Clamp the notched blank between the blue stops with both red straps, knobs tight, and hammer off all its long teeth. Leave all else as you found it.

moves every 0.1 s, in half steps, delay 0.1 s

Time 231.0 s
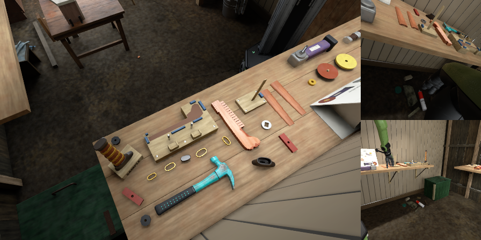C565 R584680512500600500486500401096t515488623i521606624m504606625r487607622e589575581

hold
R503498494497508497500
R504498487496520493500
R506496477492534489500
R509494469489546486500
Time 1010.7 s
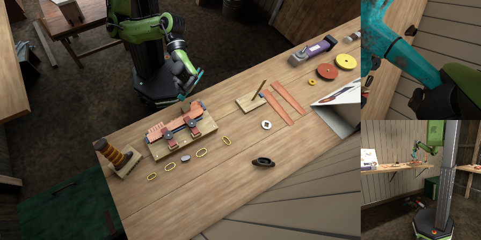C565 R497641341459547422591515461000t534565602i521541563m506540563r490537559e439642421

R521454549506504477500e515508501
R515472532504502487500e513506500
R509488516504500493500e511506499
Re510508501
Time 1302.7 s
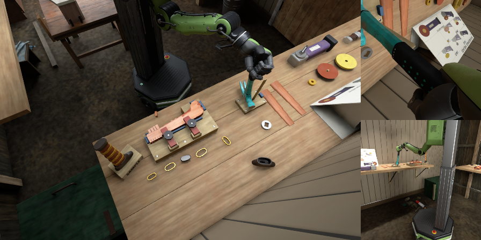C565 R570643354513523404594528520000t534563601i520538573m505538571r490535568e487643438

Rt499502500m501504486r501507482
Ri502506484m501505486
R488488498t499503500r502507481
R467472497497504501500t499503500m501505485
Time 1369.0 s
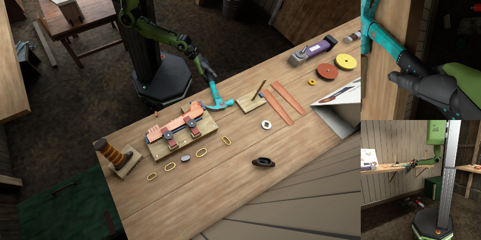C565 R548705419599508492489583445052t581573591i526636605m504644610r484634608e440664467

R493514500t484517494i500487509m501498502r499500500
R491514499507504500500t478511503i497441518m501465519r500484512
Rt473501512i495409490m501411509r504431517
Rt463491516i496424452m501399463r507401482
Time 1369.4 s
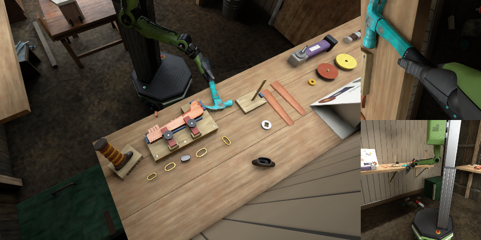C565 R549704418599508493490581442017t579580586i524598620m505626621r483630610e439664466

Rt457489514i498463450m501435442r506421448
Rt472494503m501480457r503468444
R501496506t487495500i499500488
Rt497497499i499501487m500500491r500501487
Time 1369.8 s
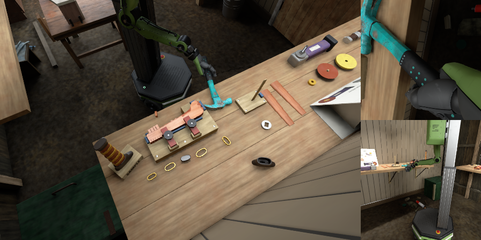C565 R548706418599509492488583445000t538568603i521540577m506540576r490536571e439664466

Ri500502486m500500491r500503488
R502496504i500503485m500501489r500503487
R501482506i500504484m500501489r501504487
R501464506i501505484m500502488r501504486
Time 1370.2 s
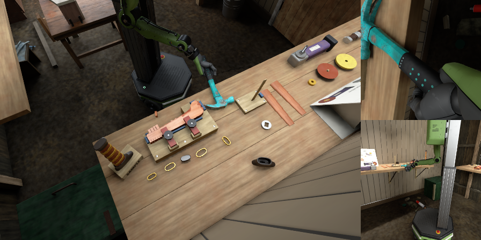C565 R548705418599509491488583446000t535565602i520539575m505538574r490535568e439664466

R500456507i501505483m500503487r501505485
R500448504m500503486r500506485
R500444500i500505482m500504485r500508486
R499442494494498499500r499509485
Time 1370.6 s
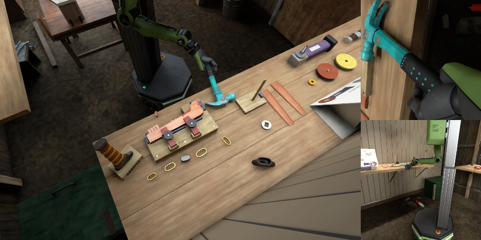C565 R548697421599508491488584447000t536565602i520539575m505537572r491534567e436663467

R495446492i500505482m501506485r499509484
R496454491i500505481m501506484
R499470490
Ri500505480r499509483
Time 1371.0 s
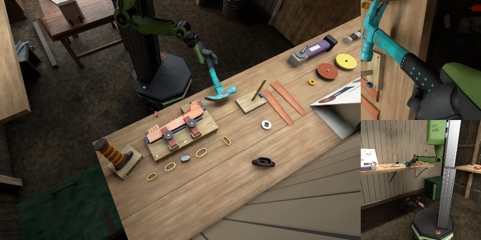C565 R547688422599507491489584447000t536564602i520538574m506537572r491534567e434662466

Rm500505484
Ri500505480m500505483
R502492482491498504500
R502490471481494512500i500505479r500509482
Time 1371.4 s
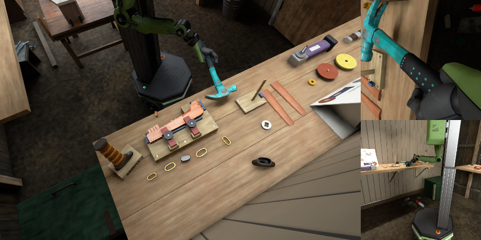C565 R547687422599507491489584447000t536564603i520538574m505537572r491533567e434662466

R506486457473492521500m501505482
R508482441465488530500
R506480430458486537500i500505479r499509481
R503476424455484542500e530482434
